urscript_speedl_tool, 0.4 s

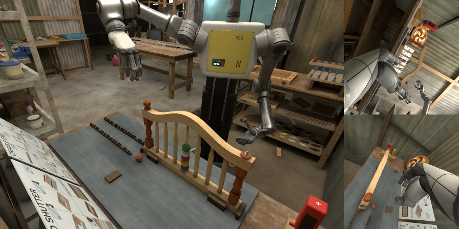R -144 207 657, 0 100 0, 55 0 -83, 40, tips 14 23 134, 25 79 135, 7 79 135, -11 43 71. L 407 560 843, -61 -77 -19, 38 -50 77, 104, tips 9 10 133, 25 -112 135, 6 -113 135, -11 -113 131. Base. Camera 1395, 1 49 87, 100 -2 0

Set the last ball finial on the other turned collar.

speedl(in_tool([-0.001, -0.002, 0.229, 0.01, 0.01, 0.00]), a=5) # right
rq_move(157) # right
set_thumb([0.000, 0.000, 0.000]) # right
set_index([0.000, 0.000, 0.000]) # right
set_middle([0.000, 0.000, 0.000]) # right
set_ring([0.000, 0.000, 0.000]) # right
speedl(in_tool([0.000, 0.000, 0.000, 0.00, 0.00, 0.00]), a=5) # left
rq_move(0) # left
set_thumb([0.000, 0.000, 0.000]) # left
set_index([0.000, 0.000, 0.000]) # left
set_middle([0.000, 0.000, 0.000]) # left
set_ring([0.000, 0.000, 0.000]) # left
set_base([0.000, 0.000, 0.000])
